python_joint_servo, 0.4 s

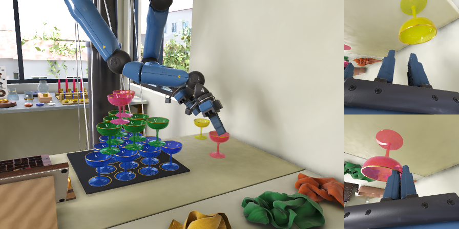R joints -44 29 57 -19 -55 15, 586 188 770, 57 17 -80, -52 83 -19, 7. L joints -15 -34 125 -37 -64 44, 349 271 791, 58 41 -71, -41 89 19, 28. Torso joints 638. Base. Camera 1281 -541 1070, -79 56 -24, 57 82 4
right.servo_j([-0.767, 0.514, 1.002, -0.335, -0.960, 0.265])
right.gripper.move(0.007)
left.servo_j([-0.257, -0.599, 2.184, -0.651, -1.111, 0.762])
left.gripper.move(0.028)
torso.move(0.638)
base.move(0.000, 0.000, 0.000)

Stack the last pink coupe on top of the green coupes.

right.servo_j([-0.734, 0.382, 1.449, -0.284, -1.262, 0.138])
right.gripper.move(0.000)
